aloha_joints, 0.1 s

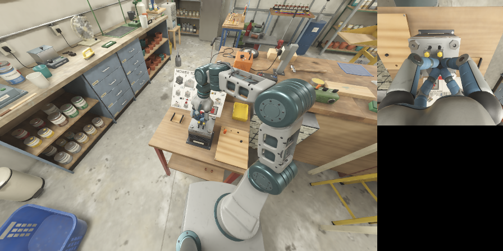R joints 34 -78 17 92 0 70 8, 481 183 214, 1 1 -100, 81 58 2, 8, tips 0 -17 156, 16 0 157, 0 11 153, -11 0 153. Torso joints 580. Base. Camera 11 173 748, 60 10 -80, 16 -99 0
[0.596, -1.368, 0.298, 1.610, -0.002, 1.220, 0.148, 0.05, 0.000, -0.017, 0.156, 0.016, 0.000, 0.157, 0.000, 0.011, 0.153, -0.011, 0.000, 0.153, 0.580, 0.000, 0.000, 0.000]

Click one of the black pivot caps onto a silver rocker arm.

[0.597, -1.370, 0.321, 1.626, -0.008, 1.195, 0.154, 0.00, 0.000, 0.005, 0.143, -0.017, 0.000, 0.133, 0.000, -0.015, 0.135, 0.015, 0.000, 0.136, 0.579, 0.000, 0.000, 0.000]
